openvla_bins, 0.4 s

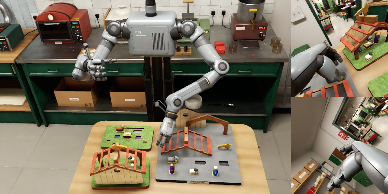R -163 -138 1273, 93 -1 -37, -32 49 -81, 96, tips 17 -13 122, 29 106 123, 6 107 125, -18 107 121. L 77 232 1530, -24 78 58, 14 -56 82, 33, tips 17 -22 124, 26 -72 125, 6 -72 125, -13 -40 66. Base. Camera 1251, -7 -79 -60

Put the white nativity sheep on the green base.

128 128 128 128 128 128 255 128 128 128 128 128 128 128 128 128 128 128 128 187 167 100 124 125 131 87 128 128 128 128 128 128 128 128 128 128 128 128 128 128 128
